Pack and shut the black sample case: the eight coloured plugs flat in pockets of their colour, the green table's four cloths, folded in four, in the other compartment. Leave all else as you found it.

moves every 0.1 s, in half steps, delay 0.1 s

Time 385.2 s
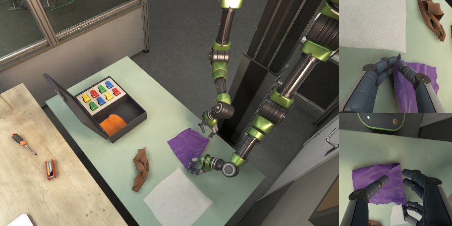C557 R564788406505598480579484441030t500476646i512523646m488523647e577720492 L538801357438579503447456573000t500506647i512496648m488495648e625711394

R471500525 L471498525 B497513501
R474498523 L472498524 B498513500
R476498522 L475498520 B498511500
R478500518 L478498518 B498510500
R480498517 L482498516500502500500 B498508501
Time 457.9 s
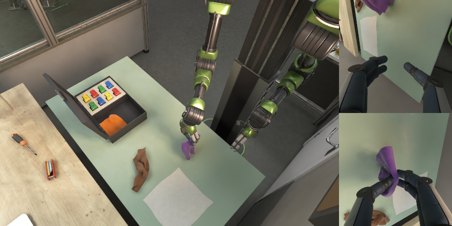C557 R538774384526592471562461432000t500492644i512508646m488508646e555718472 L598778379450574456555567550035t500527646i512475647m488474647e675702454

hold
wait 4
R485492509498500501500
R465484519495502503500
R437472531491502508500
R416466543487504513500
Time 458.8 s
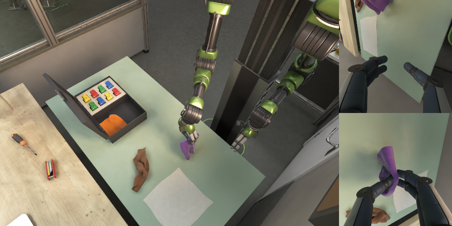C557 R535772385525592470562461432000t500492644i512508646m488508646e555718472 L598778379450574456555567550035t500527646i512475647m488474647e675702454

R404462551485504514500
R400460556483504515500
R399462557484504517500
R400464558486504515500
R400464558496504516500
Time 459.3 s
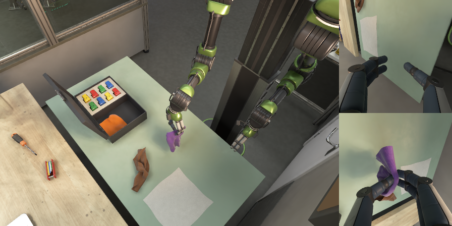C557 R515765395516590460564460435000t500492644i512508646m488508646e555720482 L598778379450574456555567550035t500527646i512475647m488474647e675702454

R399464557505504516500
R399466557513504518500
R399466557516504518500
R400468558518504517500
R401470560518504517500
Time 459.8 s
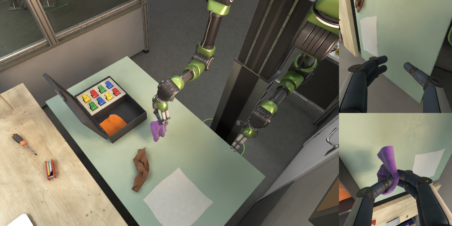C557 R495758407504593463567470432000t500492644i512508646m488508646e553720484 L598778379450574456555567550035t500527646i512475647m488474647e675702454

R402474562519504519500
R401478564520502518500
R402484566522502513500
R402488571523502507500
R404490572525502503500
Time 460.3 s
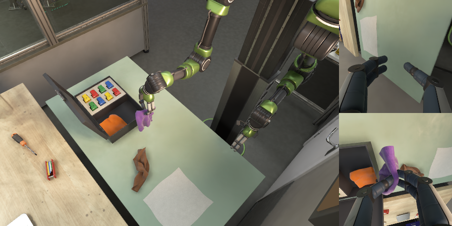C557 R474754420494597476568487428000t500492644i512508646m488508646e548719481 L598778379450574456555567550035t500527646i512475647m488474647e675702454

R406494576526502501500
R408494576528500500500
R410494580528500500500
R411494582528500500500
R412496583526502501500
